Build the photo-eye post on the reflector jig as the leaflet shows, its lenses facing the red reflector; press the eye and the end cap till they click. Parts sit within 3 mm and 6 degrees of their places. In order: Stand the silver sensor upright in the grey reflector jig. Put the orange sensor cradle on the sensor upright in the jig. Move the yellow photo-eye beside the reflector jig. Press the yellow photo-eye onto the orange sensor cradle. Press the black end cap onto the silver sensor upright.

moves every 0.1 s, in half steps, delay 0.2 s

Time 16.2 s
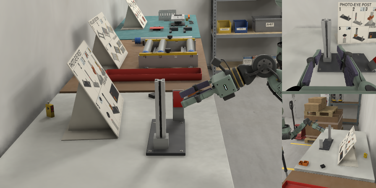C517 R533613578412546508509500600055e651645553

R549496591496502460500
R545500598495502462500
R542502602495502464500
R543504606495502464500
R540504608496500466500
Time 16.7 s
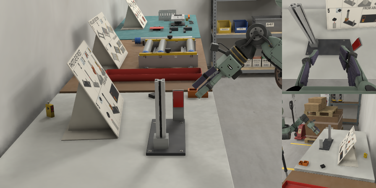C517 R546612602432573505509501600064e643614546

R537504611498500468500
R535506610499502473500
R534506608500502475500
R533508610500502477500
R533508612499502481500e391424552
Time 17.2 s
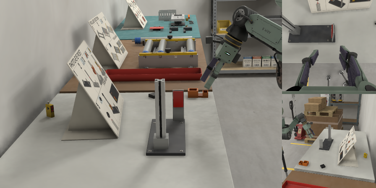C517 R556613633455589503510502600064e622583550

R531510613500502484500e362456561
R529512613502502486500e343486571
R527514612501502488500e341496587
R527516610500502492500e360492600
R525516610501502496500e378492611
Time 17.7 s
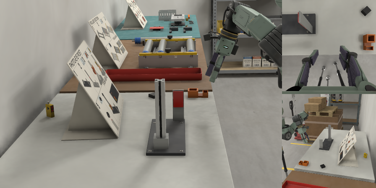C517 R563616659467594502511501599064e587571568

R523518609502502499500e388502620
R520522606e403510626
R516528605503502503500e421510628
R514534607502502507500e430518633
R507542599504502509500e452512620
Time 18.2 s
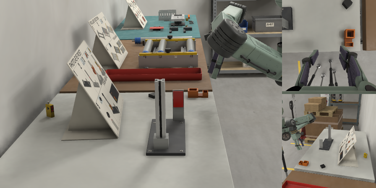C517 R569623691467594503512501599064e559571601

R502550589504502509500e462520606
R495548561504502509500e469536572
R489542534504502509500e477538540
R491524512
R495508503
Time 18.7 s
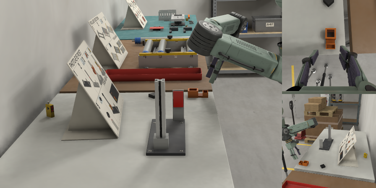C517 R569633707460592504513501599064e549577625

hold
hold
R494516500
R487534501
R483544502
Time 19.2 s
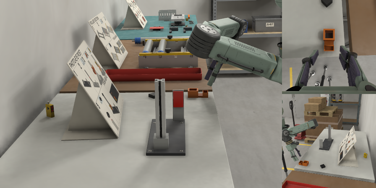C517 R568635708460591505513500599064e549578625

R483540502
R485534500
R487528501
R494514500
hold
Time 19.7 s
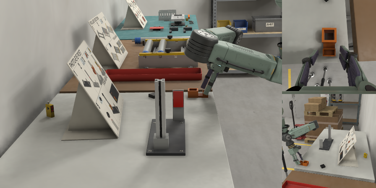C517 R564645708460591505513500599064e547583625

hold
R500500500500500500463
hold
hold
hold
hold
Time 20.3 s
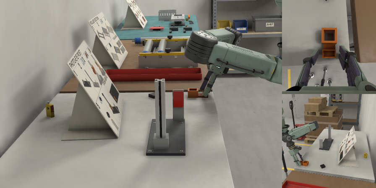C517 R564646708460591505513500599049e547583624

hold
hold
hold
hold
hold
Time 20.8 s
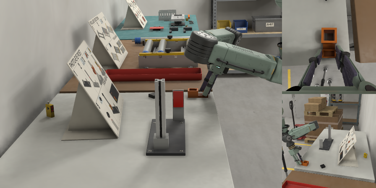C517 R564646708460591505513500599039e547583625

R501476498
R498448493
R493420480
R489406464e517476451
R484404448
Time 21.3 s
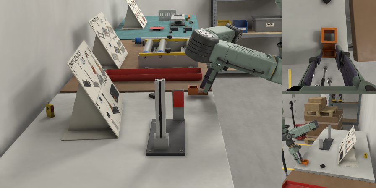C517 R563639707460591506513500599039e549579621

R479410437
R476416424
R475424415498498499500
R472432410e544498410
R470436408498496499500e556492405
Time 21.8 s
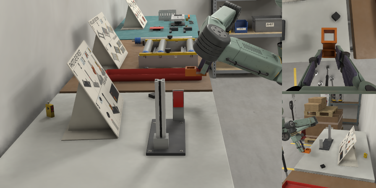C517 R558613689460591506513499599039e556576601

R470442401e571488403
R470448401e578488405
R469452397e590488408
R468456399e583500420
R467458396499498502500e585504429
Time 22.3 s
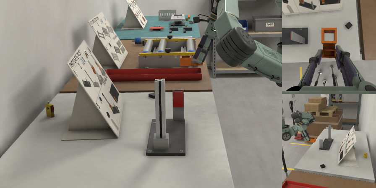C517 R550598663460592505512500599039e575575576

R467462396500496500500e591500437
R469466395e586502448
R468468393e581502457
R468472393498498501500e576502464
R467476394e561510470
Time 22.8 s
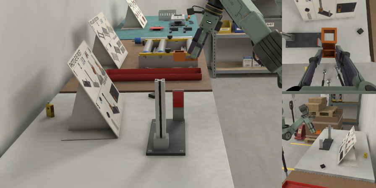C517 R543589638460592505511499599039e598576560

R466478392e564506475
R466482392499498502500e553506481
R468484391e541510484
R467488390e544500489
R467492390498498499500e537500493
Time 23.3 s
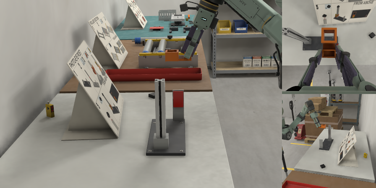C517 R534582607460591504510500600039e612578554

R468498393e519510492
R467508396499498502500
R470518408499498502500
R481526437
R489528464
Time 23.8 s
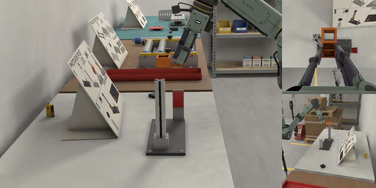C517 R526583581460591504509499600039e618582551

R494520484
hold
hold
R499500502
hold
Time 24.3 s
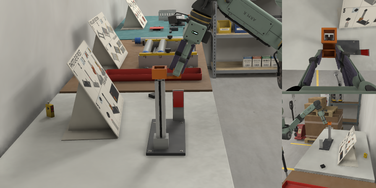C517 R524587574459591503508500600039e618585550

hold
R500502500
R500508500
R500516500
R500522500
R500532500
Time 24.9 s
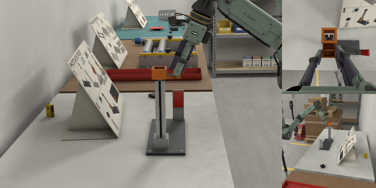C517 R524589574459591503508500600039e619586550

R500546500
R500564500
R500578500
R500588500
R500588500
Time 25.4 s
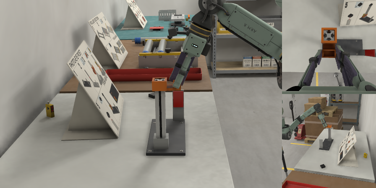C517 R524601574459591503508500600039e622594547

R500588500
R500586500
R502584501e514554495
R502574501e509550496
R500558500
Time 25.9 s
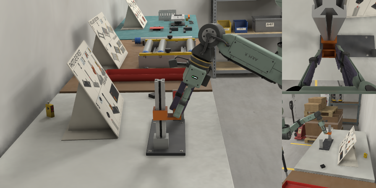C517 R523624574459591503508500600039e626608545

R500536500
R500516500
R500504500
hold
hold
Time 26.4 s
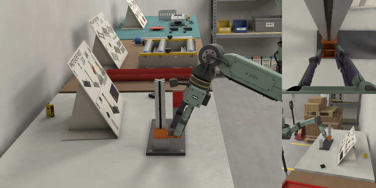C517 R524635574459591503508500600039e628614545

R500502500501500498514
hold
R500502500
hold
hold
hold
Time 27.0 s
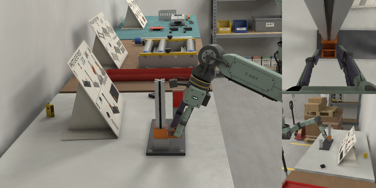C517 R524635574460591503508500600053e627613545

R504488499
R515468500
R521454497
R521452497
R515466498
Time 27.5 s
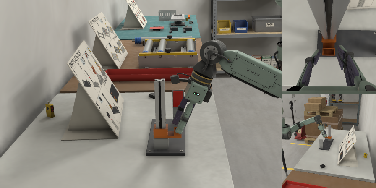C517 R526629574460591503508500600053e629610545

R506484500
R500496500
hold
hold
R504478501
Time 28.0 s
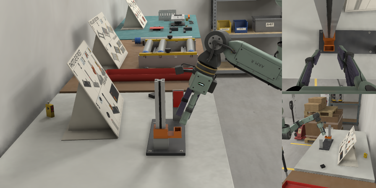C517 R528625574460591503508500600053e630608545

R506452502499498502500
R503424503
R500408506499498502500
R495400513
R486398521499498502500
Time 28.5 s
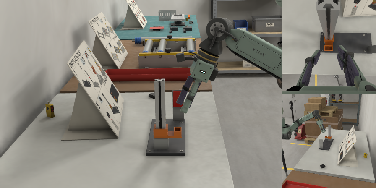C517 R529608575458591503507500600053e628600546

R471404532
R458416541501500502500
R446430550501500504500
R434442557
R426460563499498504500
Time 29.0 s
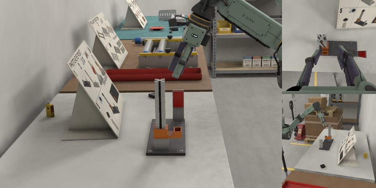C517 R520587583457590503506500600053e615582551

R421472566e421468541
R419484566499498504500
R416490567
R416496567501498504500
R416500567
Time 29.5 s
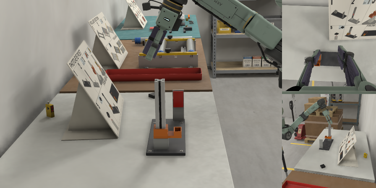C517 R497579602455590502505500600053e595572563

R415504567500500506500e422504554
R415504567e417516559
R417506565499498504500e423510565
R416504567499498504500
R416500567499498504500
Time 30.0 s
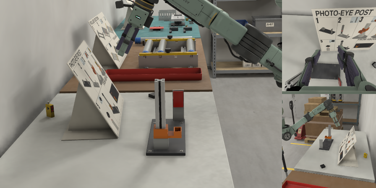C517 R477580618453588502504500600053e574572579

R417494565499498504500
R419488564500498506500
R425484559
R440484547
R458486533
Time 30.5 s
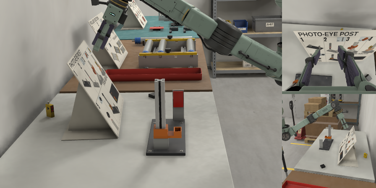C517 R457577635451587502503499600053e559569604

R480492513
R491496502
hold
R498500499499500502500
hold
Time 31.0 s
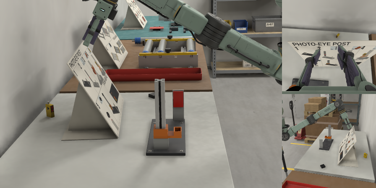C517 R451575640451587501503500600053e556568616

hold
R514500487496506499500
R527498474490512497500
R540494459485520496500
R548492450483526495500
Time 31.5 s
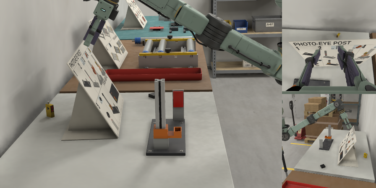C517 R455575636451587500508505600053e557568611

R556492444481530495500
R559492441481530493500
R559492441479530493500
R559492441479532493500
R558494443482530491500
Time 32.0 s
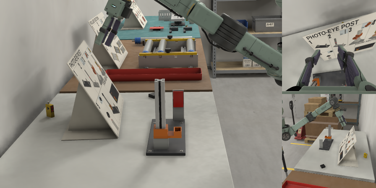C517 R469572621454589496535522591053e566566594

R556494442482530491500
R554492444482530491500e533502459
R553492448484528492500
R542496459487522493500
R528498470491516494500
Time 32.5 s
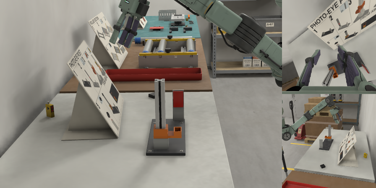C517 R484570607458591493558532575053e577566581

R515498483495508497500
hold
R500500500
hold
B501500499
B507499495
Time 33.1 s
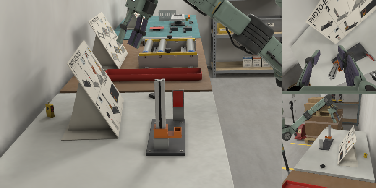C517 R487570604460591493563533570053e579565578

B519498487
B533497478
B546496470
B556494463
B561493458
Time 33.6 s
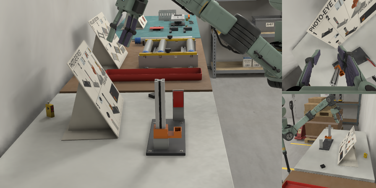C517 R469570616459591496568533566053e563566583

B563492457
B561493458
B557493461
B550494465
B540496472
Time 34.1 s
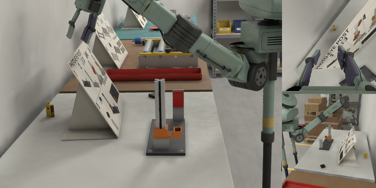C517 R437570643459591501576533556053e522565599

B527497481
B513499491
hold
hold
hold
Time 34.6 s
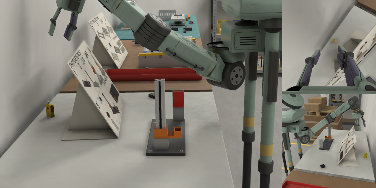C517 R424570657460591503579533551053e507565607

hold
hold
hold
R487508501497508497500
R472520503493516494500
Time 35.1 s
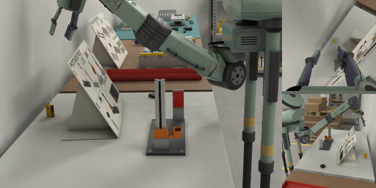C517 R425570656459591504579533551053e507565606

R463532507489524493500
R463538507486530492500
R467540508486536490500
R471542507487536488500
R476542506487536488500
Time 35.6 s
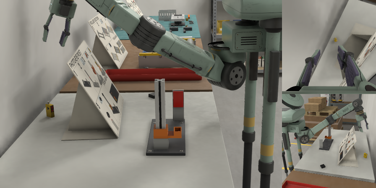C517 R416578658467594503591531528053e501568614

R478540507488536489500
R481538508490536489500
R484540506490536489500
R486542505490536489500
R486542505490536489500
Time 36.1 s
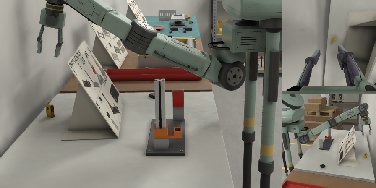C517 R410589659479598503597521493053e495573624

R488542505492538490500
R490544506492538490500
R490546506495536488500
R492548506495536488500
R493552504497538489500
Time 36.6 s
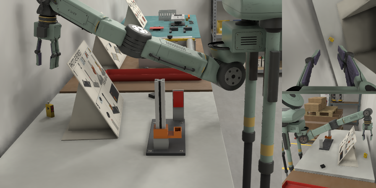C517 R407602661491600501589509456053e491577632

R493554502497536489500
R495558503497530489500
R497556503498522493500
R498552501499512498500
R498546499
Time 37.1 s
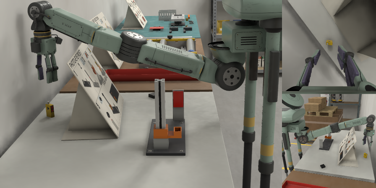C517 R406615662500600500575500434053e488584636

R499528502
R500510500
hold
hold
hold
Re502490501
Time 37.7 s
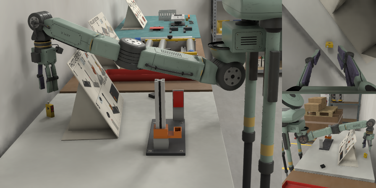C517 R406622662500600500574500433053e487588633

Re506478500
Re508470500
Re510470503
Re509472506
Re511470507
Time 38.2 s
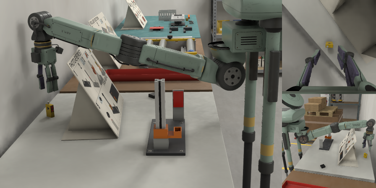C517 R406622662500600500574500433053e489583633

Re510472509
Re510474511
Re509476513
Re509474515
Re508476517
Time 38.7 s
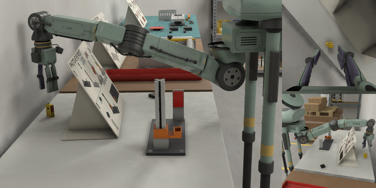C517 R406622662500600500574500433053e491576636

Re506480516
hold
hold
hold
R502522501500502500500
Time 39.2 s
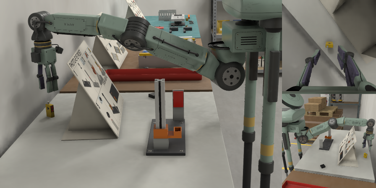C517 R406622662500600500574500433053e492572639

R502546501501504498500e498514475
R502566501501504498500e494526466
R501568498502504501500e491530463
R500558500e492530467
R500540500e491526477
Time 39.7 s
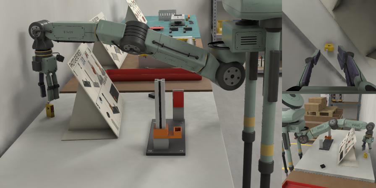C517 R406635662500600500572500431053e491576632

R500522500500500500500e495516488
hold
hold
R500500500500500500467
hold
hold
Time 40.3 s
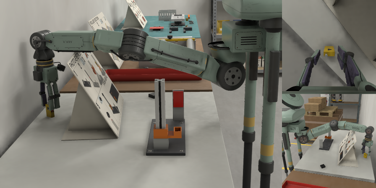C517 R406639662500600501572500431053e490580629

hold
hold
hold
hold
hold
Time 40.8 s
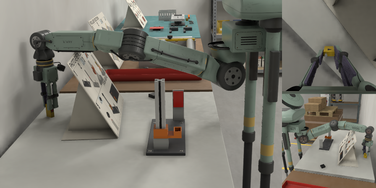C517 R406639662500600501572500431032e490580629

hold
hold
Re499506496
Re495520488
Re493530486
Re491534485
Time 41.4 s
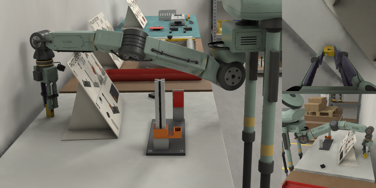C517 R406639662500600500572500431031e490581628

Re491536487
Re492538490
Re492540492
R497512495e490538497
R498496493e495516503
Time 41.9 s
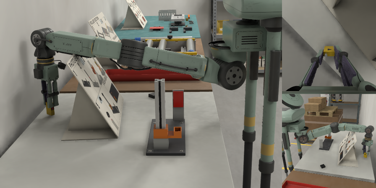C517 R406637663499600501572501430031e488590626

R497474489501496496500e502494507
R500442475506488500500
R506418460510480501500
R510418447514472504500
R508440438513466505500
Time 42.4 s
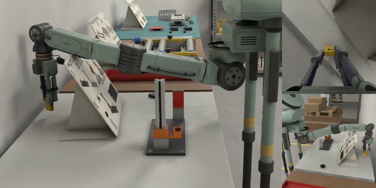C517 R406628659499600504576503435031e489587624

R501458424513462507500
R499460417510462509500
R495456414506462510500
R493456414504462509500
R495454408501462511500e526482463
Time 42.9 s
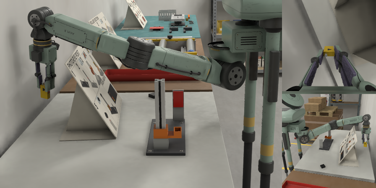C517 R408613640490599513592514462031e497582609

R498452404499464510500e527484468
R503450402499462510500
R507448401501462511500
R516450399502464509500
R522454398503466505500
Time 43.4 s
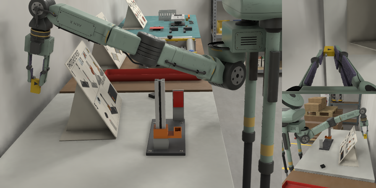C517 R407599613476597508597524500031e504576600

R530454400505466503500
R536456402505466503500
R542458403506468502500
R548462403508470500500
R553468408509470498500
